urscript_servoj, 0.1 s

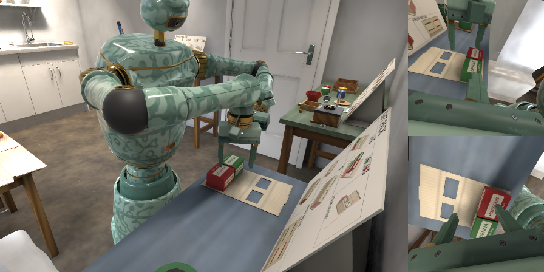R joints 111 32 -93 105 -119 108 -82, 507 -117 81, -1 0 -100, -86 -51 1, 76. L joints 96 52 -98 119 141 -26 125, 460 24 92, 1 -93 -38, -100 -2 1, 0. Torso joints 192. Base. Camera 750 -671 456, -48 76 -44, 84 54 2
servoj([1.9440, 0.5572, -1.6311, 1.8275, -2.0828, 1.8817, -1.4364]) # right
rq_move(79) # right
servoj([1.6817, 0.9061, -1.7114, 2.0786, 2.4541, -0.4600, 2.1765]) # left
rq_move(255) # left
set_torso([0.192])
set_base([0.000, 0.000, 0.0000])

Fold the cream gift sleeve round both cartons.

servoj([1.9727, 0.5090, -1.6748, 1.7328, -2.0443, 1.8391, -1.7575]) # right
servoj([1.7017, 0.8449, -1.7458, 2.0710, 2.4031, -0.3969, 2.2085]) # left
set_base([0.000, 0.000, 0.0004])
